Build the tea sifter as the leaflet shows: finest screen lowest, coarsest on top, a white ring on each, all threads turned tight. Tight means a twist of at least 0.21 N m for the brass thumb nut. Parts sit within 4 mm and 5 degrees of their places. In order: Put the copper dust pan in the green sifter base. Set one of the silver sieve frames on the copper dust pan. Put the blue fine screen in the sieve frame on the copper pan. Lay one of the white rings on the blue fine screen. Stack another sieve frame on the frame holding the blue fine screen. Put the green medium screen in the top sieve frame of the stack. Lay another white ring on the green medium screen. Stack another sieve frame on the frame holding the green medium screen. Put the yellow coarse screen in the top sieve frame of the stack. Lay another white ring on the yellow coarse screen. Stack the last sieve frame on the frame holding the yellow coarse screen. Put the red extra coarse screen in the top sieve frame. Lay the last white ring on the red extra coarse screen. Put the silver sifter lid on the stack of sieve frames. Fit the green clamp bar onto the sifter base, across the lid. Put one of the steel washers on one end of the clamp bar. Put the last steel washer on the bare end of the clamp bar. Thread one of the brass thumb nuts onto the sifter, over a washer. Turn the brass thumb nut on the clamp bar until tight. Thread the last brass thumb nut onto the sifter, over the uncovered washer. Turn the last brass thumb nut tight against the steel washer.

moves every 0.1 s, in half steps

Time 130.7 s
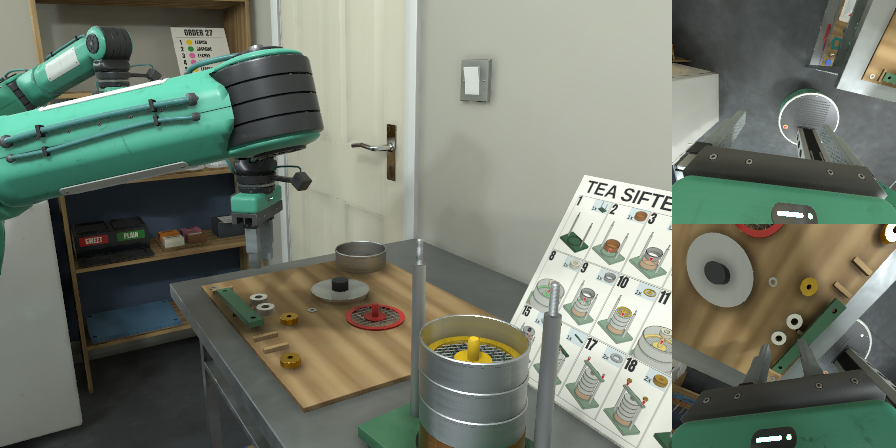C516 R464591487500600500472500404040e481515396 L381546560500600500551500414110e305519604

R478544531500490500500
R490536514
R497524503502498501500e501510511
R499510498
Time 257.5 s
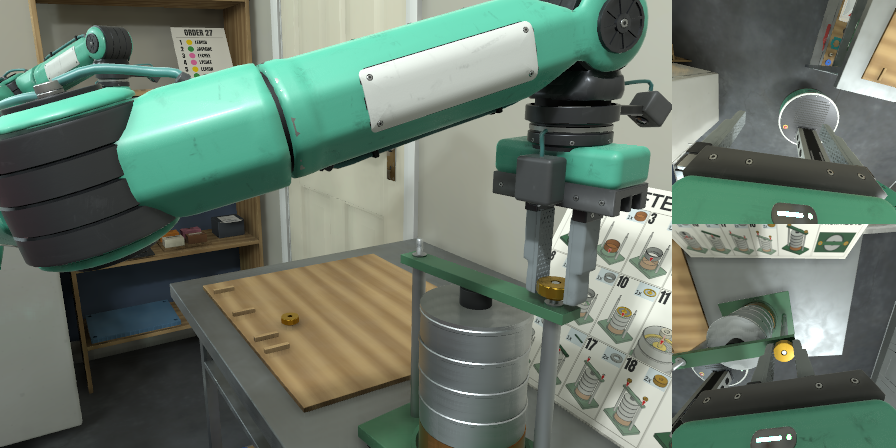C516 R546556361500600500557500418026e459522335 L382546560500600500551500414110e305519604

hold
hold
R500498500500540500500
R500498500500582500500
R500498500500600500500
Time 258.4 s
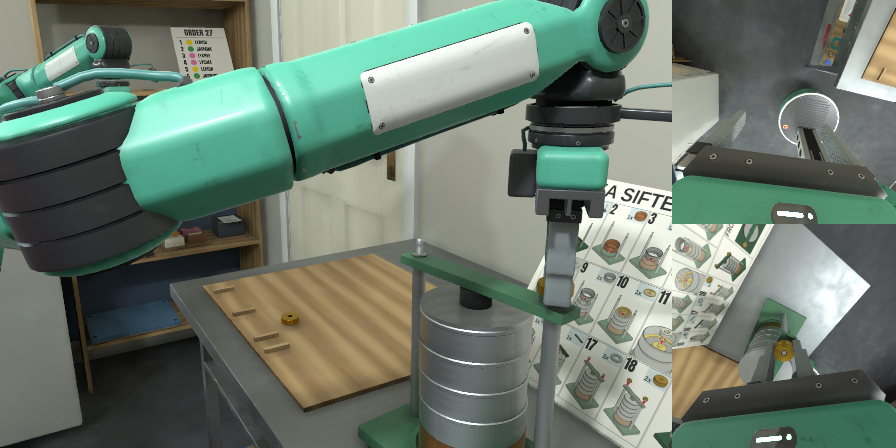C516 R546556361499600499460499409026e459522335 L382546560500600500551500414110e305519604

R499500502502602499500
R499500502502602499500
R499500502500602500500
R499500502500602500500e501494502
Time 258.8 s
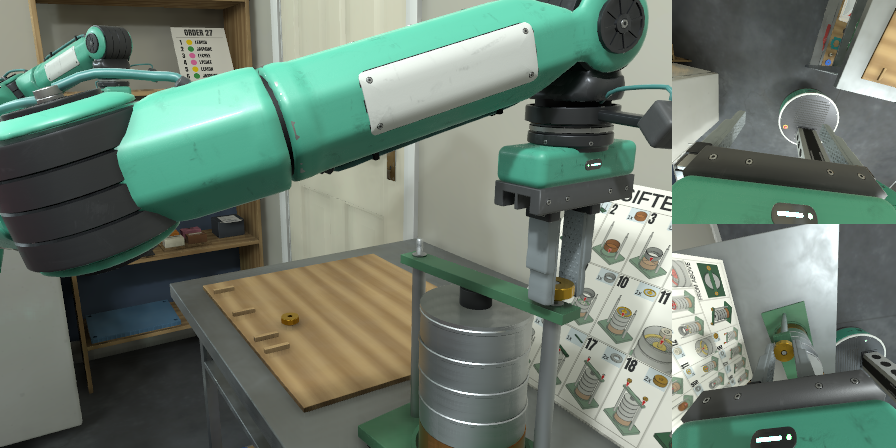C516 R546556361500600499408499460026e459523335 L381546560500600500551500414110e305519604

R501500504502602501500
R501500504502602501500
R501500502500600500500
R501500502500600500500
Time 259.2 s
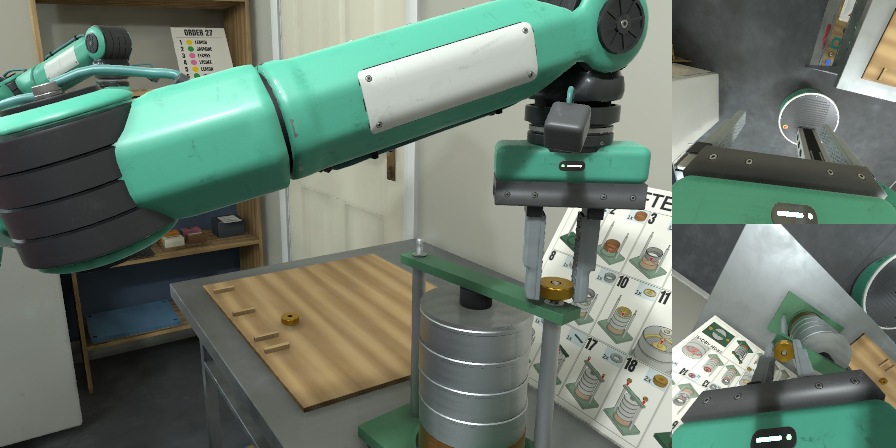C516 R545556361499600500405500531026e459522335 L381546560500600500551500414110e305519604

R501500502500598500500
R501500502500568500500
R503500503501534498514
R503500503501514498500
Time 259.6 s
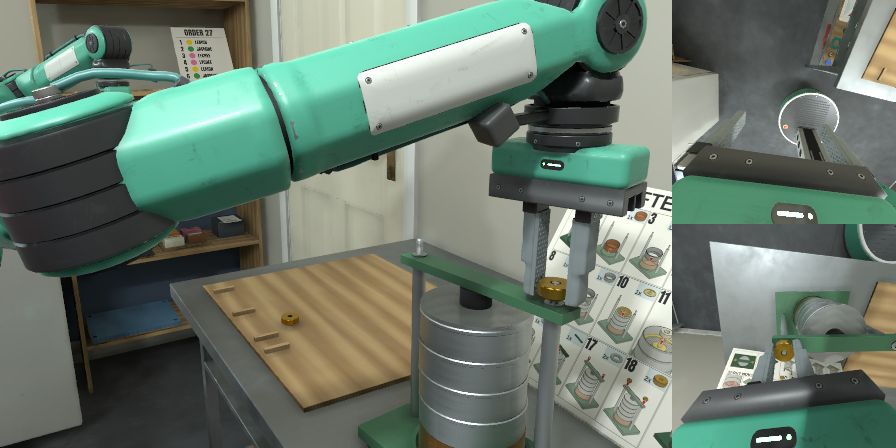C516 R545556361500600500432500573032e459523335 L381546560500600500551500414110e305519604

hold
hold
R494494498500492500500
R494494498500454500500
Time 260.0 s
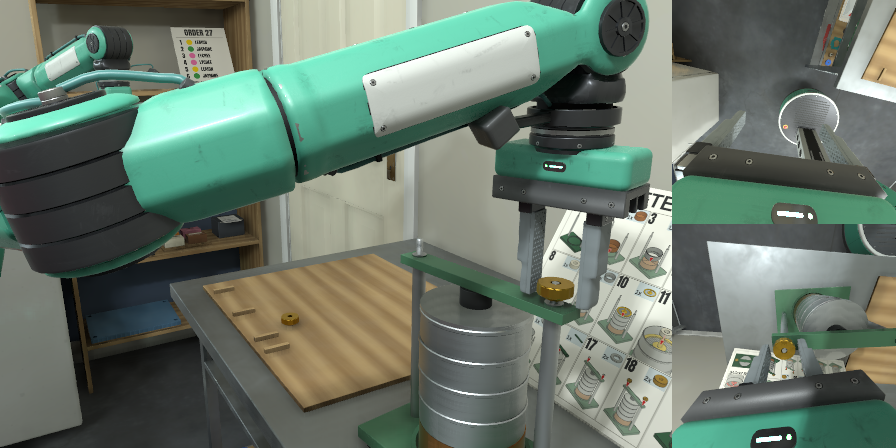C516 R546557361500600500432500573040e459523335 L382546560500600500551500414110e305519604

R498496501500412500500e503494505
R498498501500390500500
R498498501500388500500
R498498499501386498500
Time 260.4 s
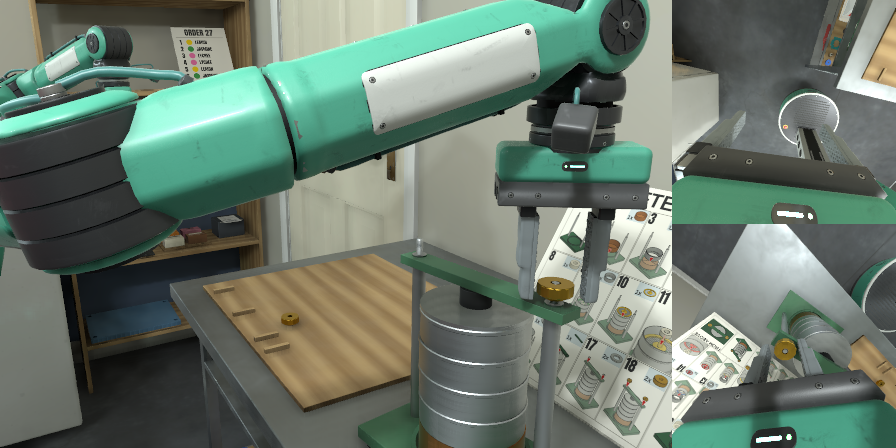C516 R546557361499600500400499509040e459523335 L382546560500600500551500414110e305519604

R498498499501386498500
R496498499498386499500e501494502
R496498501498388499500
R498496501501386498500
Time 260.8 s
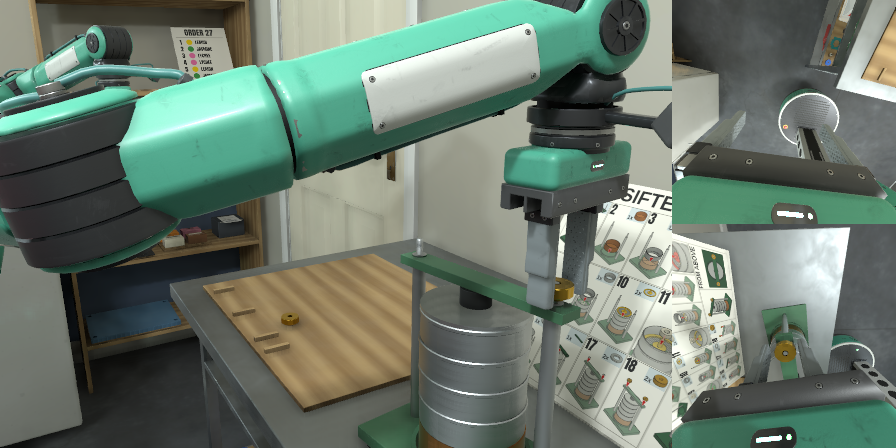C516 R546556361500600500426499432040e459522335 L382546560500600500551500414110e305519604

R498498501501386498500
R498498499500384500500
R498498499498386499500
R498496501500388500500e501494504
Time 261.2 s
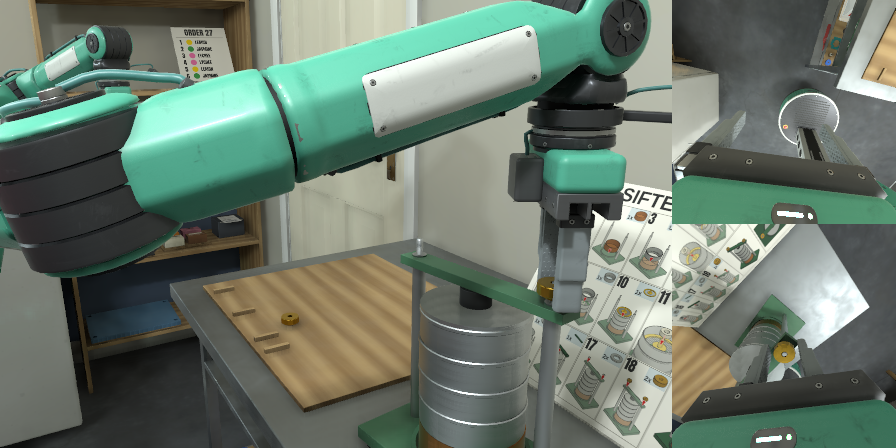C516 R546557361500600500501500400040e460523335 L382546560500600500551500414110e305519604

R496496501501386498500
R496496501501386498500
R498498499500386500500
R498498499500386500500
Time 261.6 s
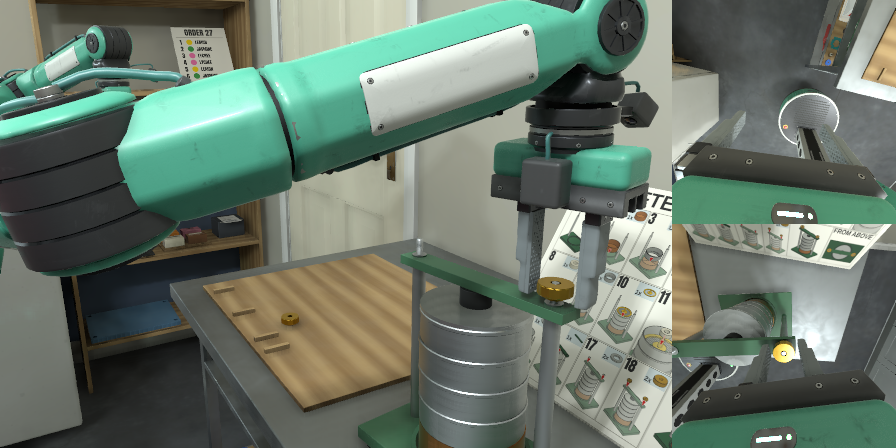C516 R546557361500600500575500434040e459523335 L382546560500600500551500414110e305519604

R498498501500388500500
R496496501499386498500e500494500
R498496501501388498500
R498496499500386500500
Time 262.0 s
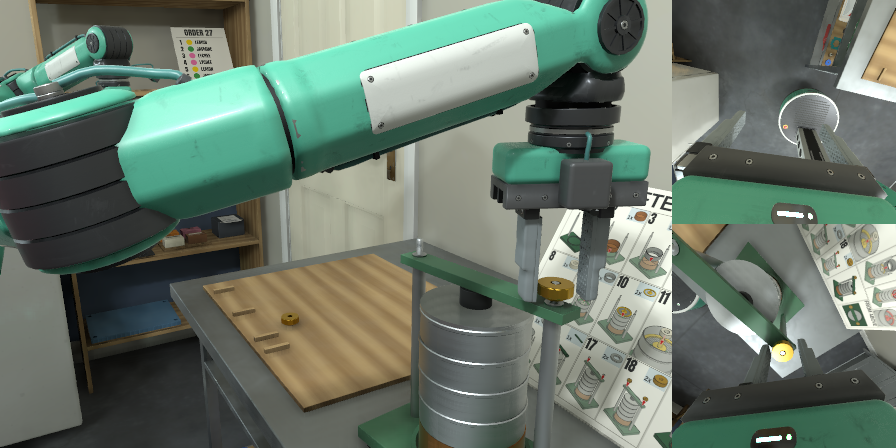C516 R546556361500600500599500511040e459522335 L382546560500600500551500414110e305519604

R498498499500386500500
R498498501500386500500
R496498501498386499500
R496496501499386498500
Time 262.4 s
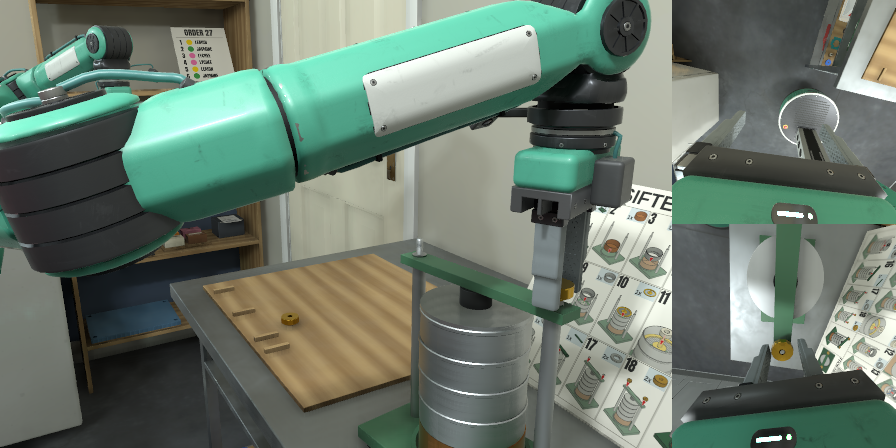C516 R546557361499600500558501581040e460523335 L382546560500600500551500414110e305519604

R498496499501392498500e501494502
R498498499500426500500
R498496501500464500500
R498498501500488500500
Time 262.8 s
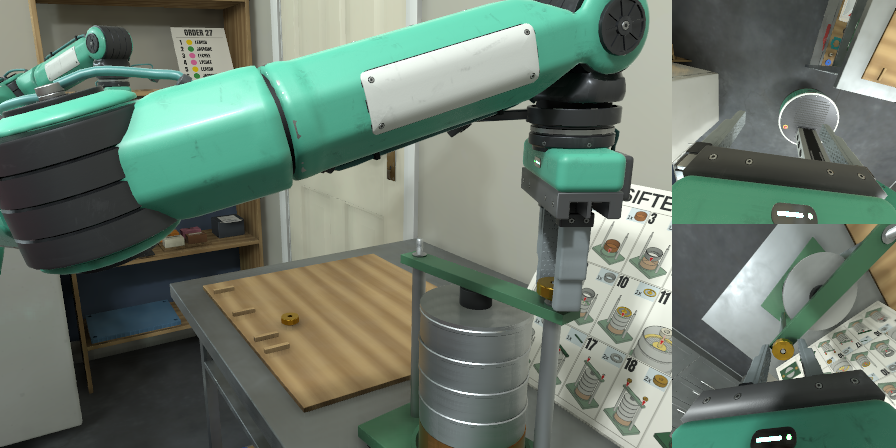C516 R546556361500600500507500600040e459522335 L382546560500600500551500414110e305519604

hold
hold
R496496499500500500460
hold
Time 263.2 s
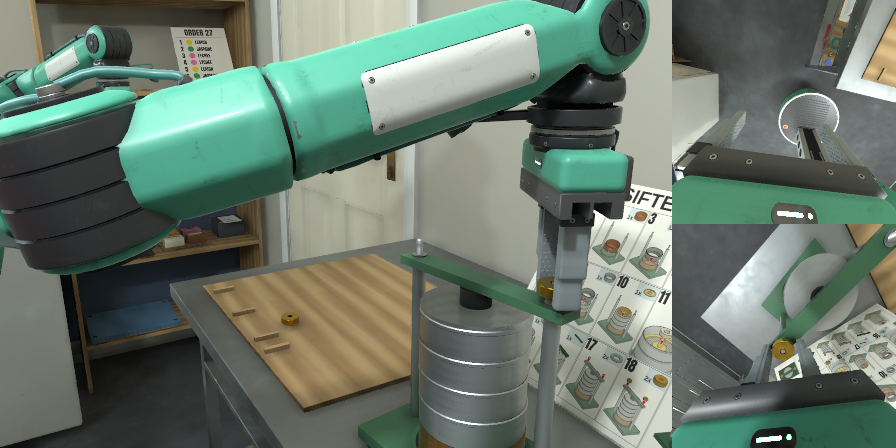C516 R546557361500600500505500600027e459522335 L382546560500600500551500414110e305519604

R498498501
hold
hold
hold
R498498501500546500500
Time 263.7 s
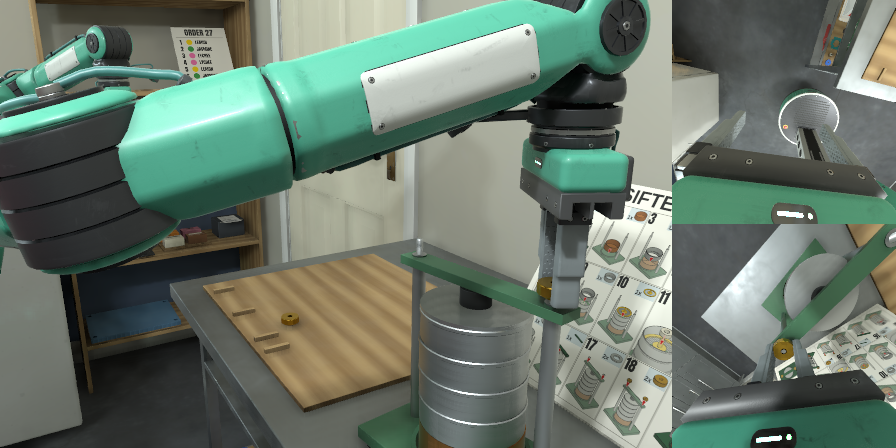C516 R546557361500600500509500600026e459522335 L382546560500600500551500414110e305519604

R498498501500592500500
R498498501500612500500
R497498503500614500500
R497498503500614500500e501494502
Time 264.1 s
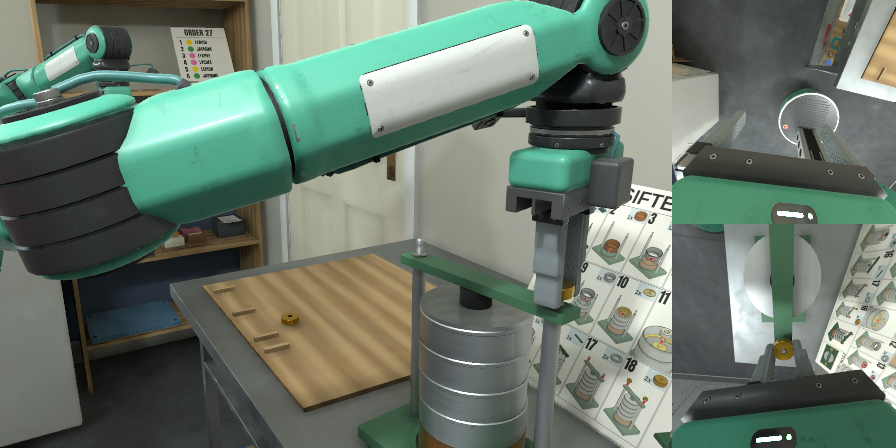C516 R546557361500600500578500562026e459523335 L382546560500600500551500414110e305519604

R499498504502614501500
R499498504502616501500
R499498504500612500500
R501498504502614501500
